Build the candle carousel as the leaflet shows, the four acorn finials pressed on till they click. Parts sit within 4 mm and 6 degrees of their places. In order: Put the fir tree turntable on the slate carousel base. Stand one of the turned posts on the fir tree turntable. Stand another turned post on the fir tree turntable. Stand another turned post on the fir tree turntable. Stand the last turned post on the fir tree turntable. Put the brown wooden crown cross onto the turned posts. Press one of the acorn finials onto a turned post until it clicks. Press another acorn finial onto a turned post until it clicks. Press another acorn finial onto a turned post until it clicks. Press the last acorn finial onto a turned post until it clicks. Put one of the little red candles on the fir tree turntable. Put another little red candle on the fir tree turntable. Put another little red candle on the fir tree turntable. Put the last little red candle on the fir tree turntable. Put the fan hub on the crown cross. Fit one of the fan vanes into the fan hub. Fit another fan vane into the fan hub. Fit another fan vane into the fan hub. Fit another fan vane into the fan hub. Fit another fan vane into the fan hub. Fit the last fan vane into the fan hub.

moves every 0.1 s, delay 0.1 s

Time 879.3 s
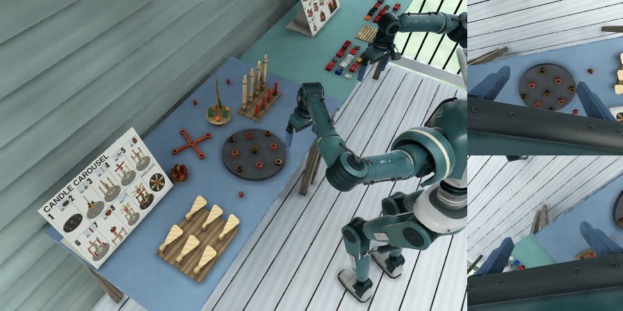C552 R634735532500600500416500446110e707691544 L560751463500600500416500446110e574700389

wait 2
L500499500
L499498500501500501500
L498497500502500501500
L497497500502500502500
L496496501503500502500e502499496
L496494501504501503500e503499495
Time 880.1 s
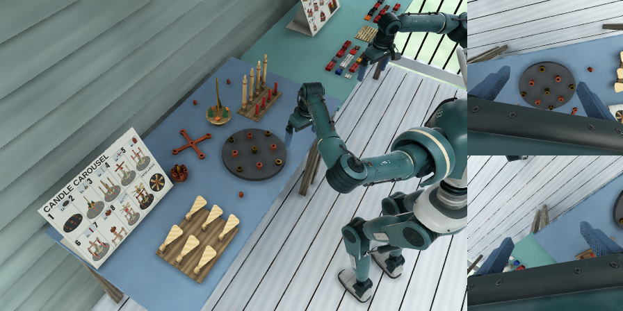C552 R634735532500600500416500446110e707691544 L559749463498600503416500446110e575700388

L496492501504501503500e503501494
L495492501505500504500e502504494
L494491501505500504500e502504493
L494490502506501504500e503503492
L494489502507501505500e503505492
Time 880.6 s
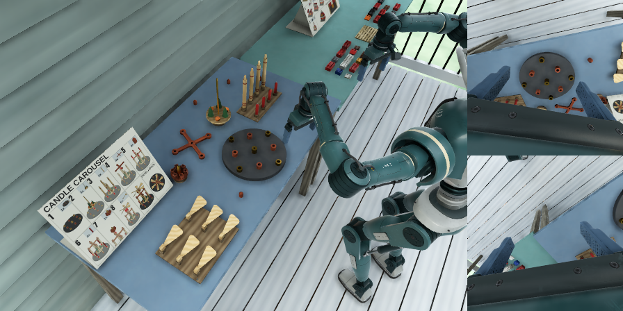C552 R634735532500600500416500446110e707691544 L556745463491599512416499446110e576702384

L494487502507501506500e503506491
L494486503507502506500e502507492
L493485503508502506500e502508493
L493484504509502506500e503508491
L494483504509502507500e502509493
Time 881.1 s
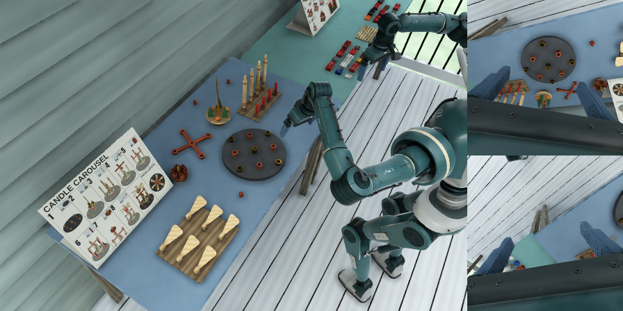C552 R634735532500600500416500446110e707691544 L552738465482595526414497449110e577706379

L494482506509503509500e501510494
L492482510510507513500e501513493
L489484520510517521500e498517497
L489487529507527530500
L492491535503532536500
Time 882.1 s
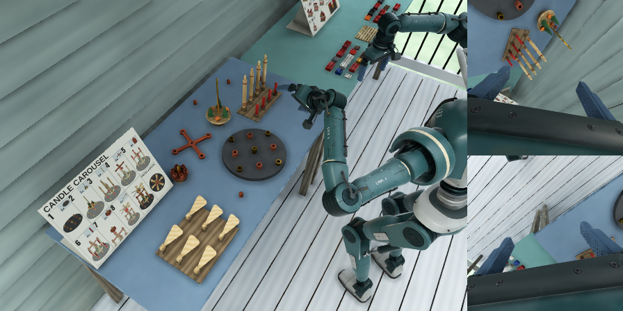C552 R634735532500600500416500446110e707691544 L549723491451549572443420516110e573722381

L537479535499532552500e493517510
L545477532501530554500e494516510
L553474528504529556500e495513509
L558471524508528558500e496510510
L552471518512525553500e497506507
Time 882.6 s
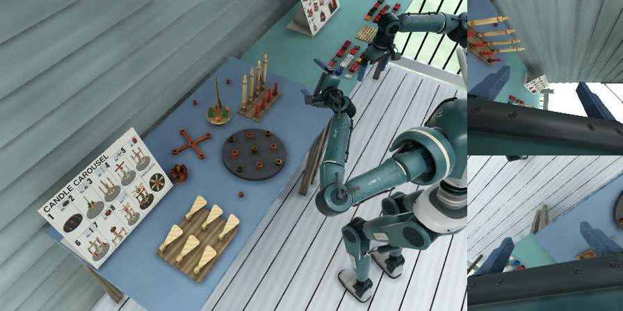C552 R634736532500600500416500446110e707691544 L572711508471507596547414520110e571730387

L534476511513521542500e499498501
L515483505511517530500e501493497
L502490501508514523500e501491495
L497496497506513520500
L496501493505514520500
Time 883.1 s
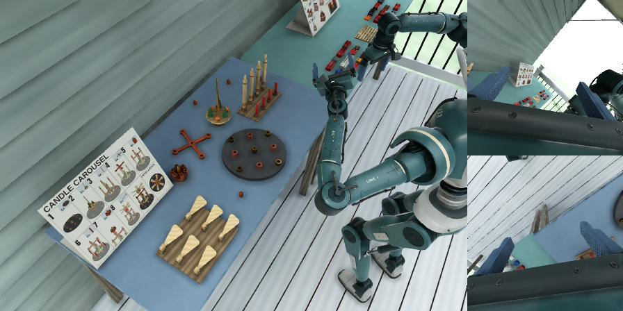C552 R634735532500600500416500446110e707691544 L584702513509482598591462484110e571728385

L499506490503514521500
L506511487502515523500
L516514485502518527500
L527517484502521531500e498501504
Re500499500 L534521483503523535500e496499508
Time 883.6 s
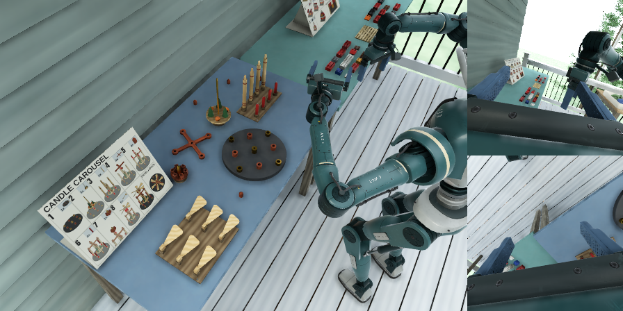C552 R634735532500600500416500446110e707691544 L588707506544489589590505456110e572726384

L535526482503524538500e494499511
Re500500499 L532533479501525541500e494498513
L521538479499524540500e494498513
L509537479497521537500e494497513
Re500498499 L499537480495519535500e495495513
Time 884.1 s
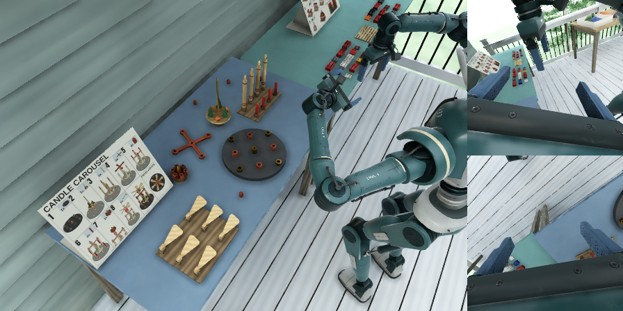C552 R634735532500600500416500446110e707690544 L603722496571531563542553427110e569725390

L491535480494518533500e497494512
L484530480493516532500e496494512
L478526480491514530500e497493510
L474521481490512528500e497491510
L471516482490510526500e498490508
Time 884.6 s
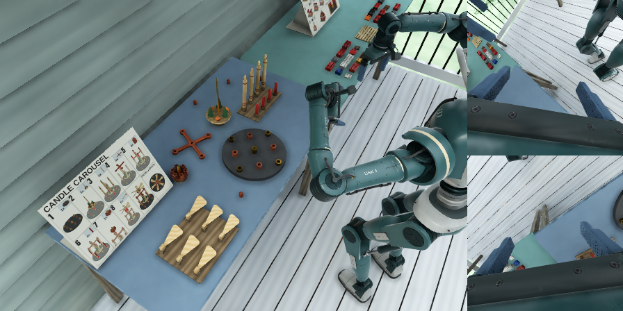C552 R634735532500600500416500446110e707690544 L595739486555576536486550415110e567721395

L471511482490508524500e499490506
L471507483490506522500e499491506
L472503484490505519500e499492505
L474500485491503517500
L477497486492502515500
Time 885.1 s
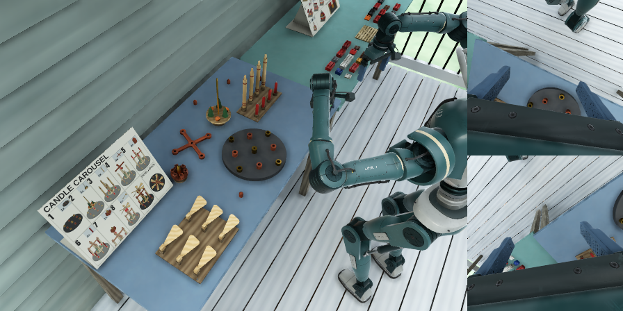C552 R634735532500600500416500446110e707690544 L580743476523596515460523411110e567717398

L480496488493502513500
L483496490493502511500
L486496492494501509500e500494502
L489496493496500507500e501493501
L493496495497500504500
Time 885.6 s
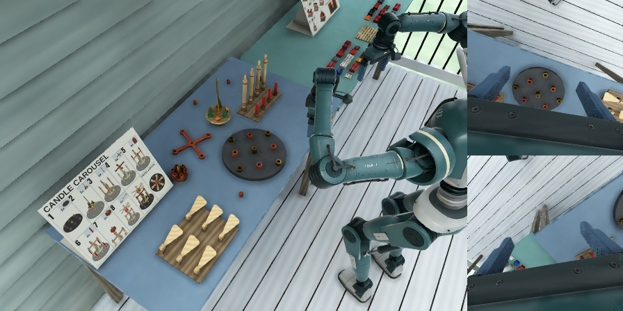C552 R634735532500600500416500446110e707690544 L571741471503600502455503411110e566714400

L496498497498500502500
hold
hold
hold
B501501500
B503504501
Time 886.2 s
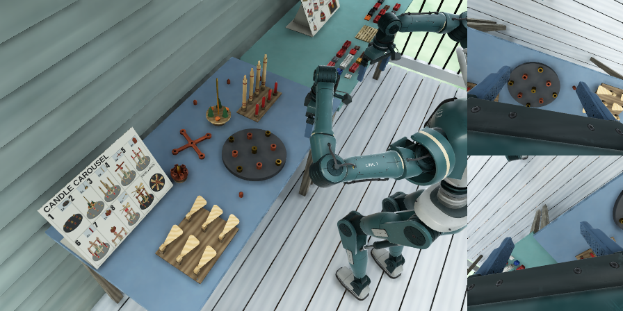C552 R634735532500600500416500446110e707690544 L569740470500600500455500411110e566714400

B507508503
B512513505
B516517506
B519521507
B522524508
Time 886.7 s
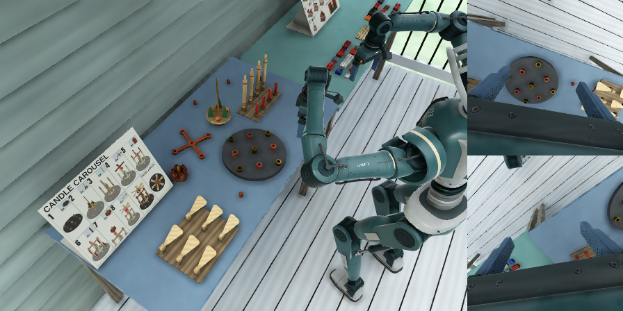C552 R623735533500600500417500445110e696690546 L559740469500600500456500410110e557714399

B525528510
B527531511
B530533512
B532535512
B533537513
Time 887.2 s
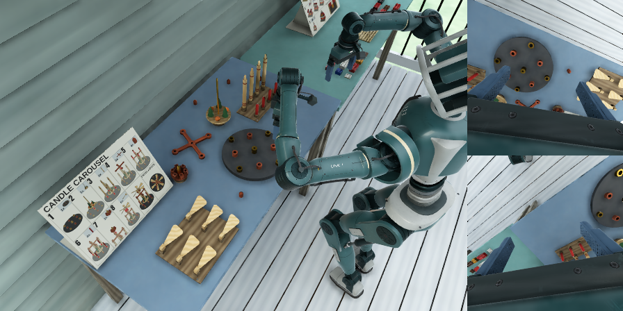C552 R597735533500600500419500441110e669690549 L536740467500600500460500408110e537714397

B534538513
B535539514
B535539514
B535539514
B534538513
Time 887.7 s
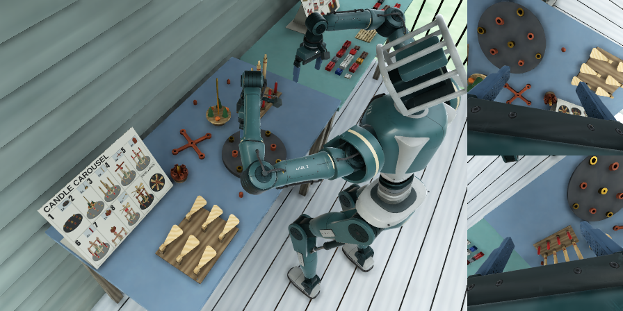C552 R565735532500600500422500437110e636690552 L507740463500600500465500406110e512714393

B533537513
B532535512
B530533512
B527530511
B524527510
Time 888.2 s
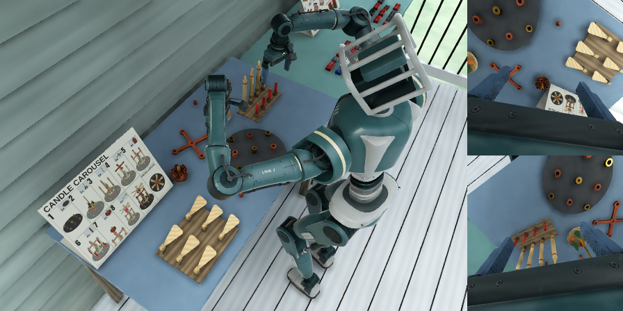C552 R537735530501600500425500434110e607690553 L482741458500600500469500405110e490714389

B521524508
B518520507
B515516505
B511512504
B507508503
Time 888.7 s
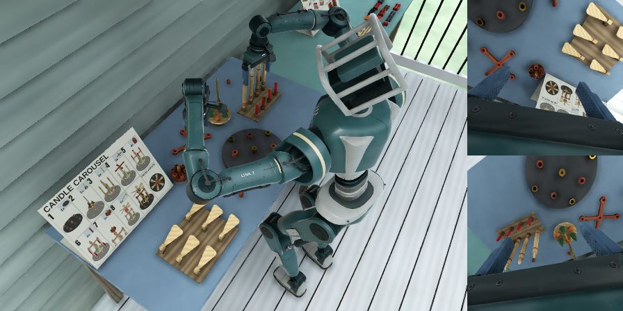C552 R521735528501600500426500432110e591690553 L468741455500600500471500404110e478714386

hold
hold
hold
R496498503501500501460
R488497506502499502460
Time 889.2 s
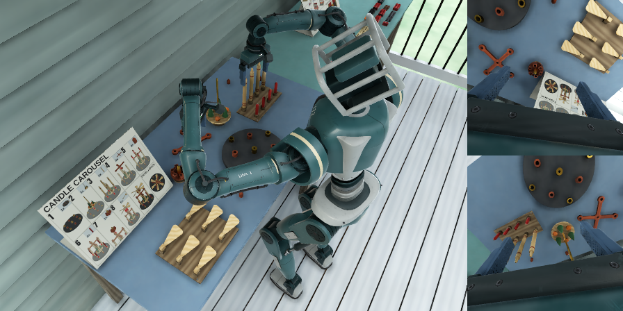C552 R520735528500600500427500432108e590690552 L468740455500600500471500404110e477714386

R475504513504498503460
R464514520505498505460
R454522526507497507460
R449524529508496508460e473516484
R451523527508497508500e474516482
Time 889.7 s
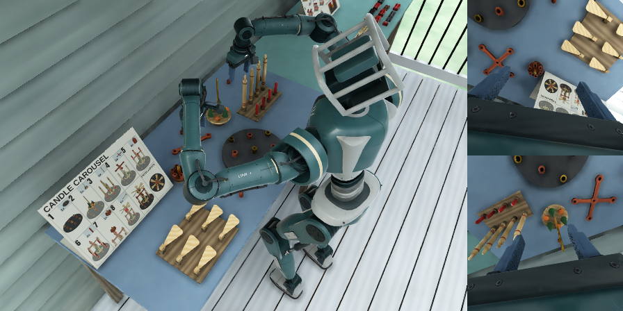C552 R500742539491599510430501428063e579696546 L468740455500600500471500404110e477714386

R457520523507497508500e477516483
R469517517505498506500
R480513512504499504500
R489509506
R495506503
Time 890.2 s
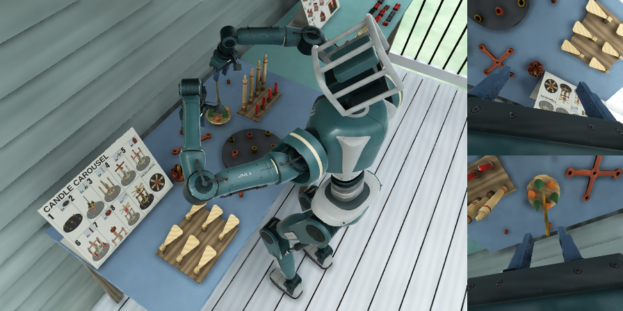C552 R485750547482597518432501427041e570703540 L467740455500600500471500404110e477714386

hold
hold
hold
R498505501
R496511502
R495518503
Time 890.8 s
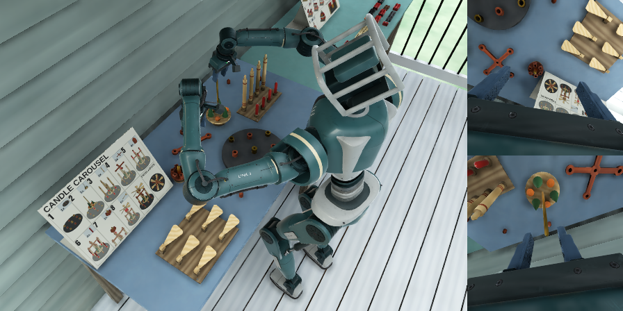C552 R485753548482597518432501426041e569705540 L468740455500600500471500404110e477714386

R495520504
R496521504
R496518504500500501481
R497514503
R499510502500500500460
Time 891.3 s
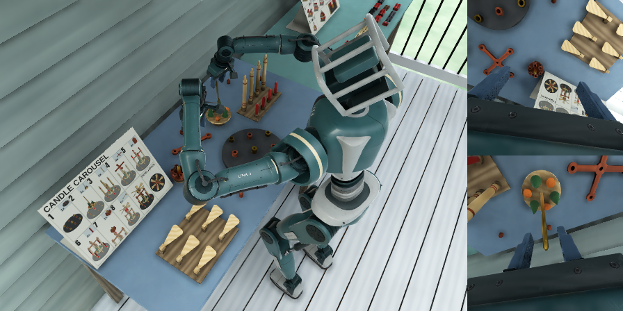C552 R482763550481597518432500426035e568710540 L467740455500600500471500404110e477714386

hold
hold
R499500500
hold
R500500500
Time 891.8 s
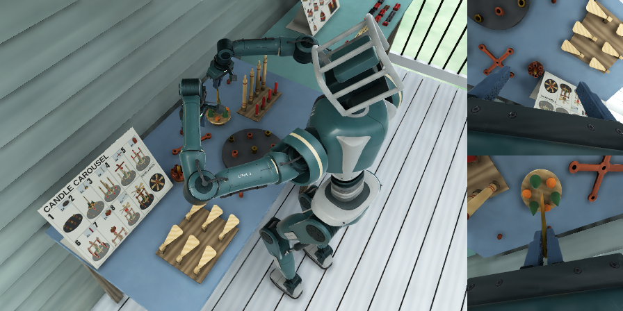C552 R482765550482597518432500426008e567711539 L468740455500600500471500404110e477714386

R500499500
R500493500
R500486500
R500480499
R502479497
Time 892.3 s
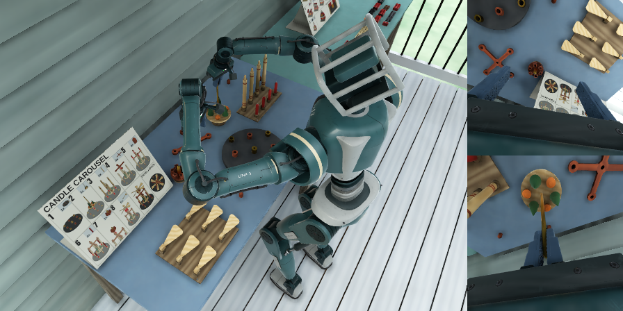C552 R482761550481597518432500426008e567709539 L467740455500600500471500404110e477714386

R509482488e510483506
R519486476e518478514
R530491463e523477518
R537493454e523479517
R540494449e520480512
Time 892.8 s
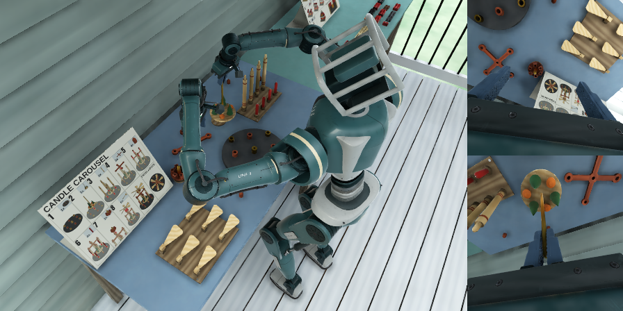C552 R491753538481597518432500426008e576699545 L467741455500600500471500404110e477714386

R540494448e516480505
R540495447e512481500
R539495448e509483497
R536495453e505485494
R532496459e503487493
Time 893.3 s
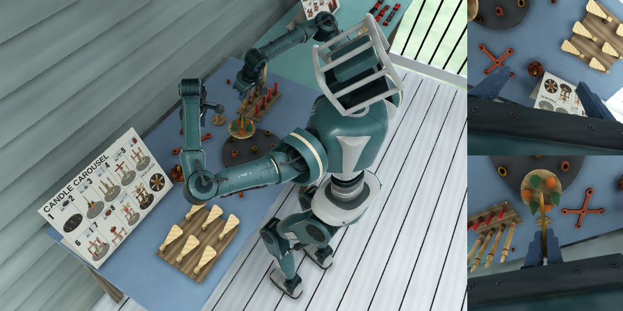C552 R512750511481597518432500426008e582689545 L467741455500600500471500404110e477714386

R524499469
R516503479
R507505489500500500500
R502504495
hold
